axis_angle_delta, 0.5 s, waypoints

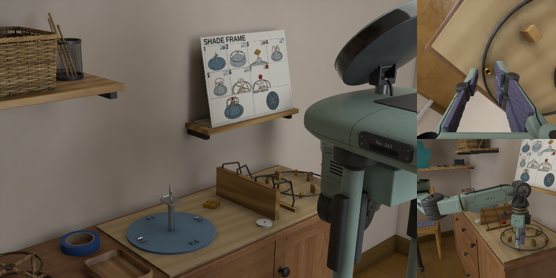R 678 -429 56, 0 0 -100, 62 79 0, 28. Camera -608 977 761, 79 -53 -29, -56 -83 1

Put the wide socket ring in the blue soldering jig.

position: 0.0 0.0 -2.5; rotation: -0.54 -0.84 0.04 0.1
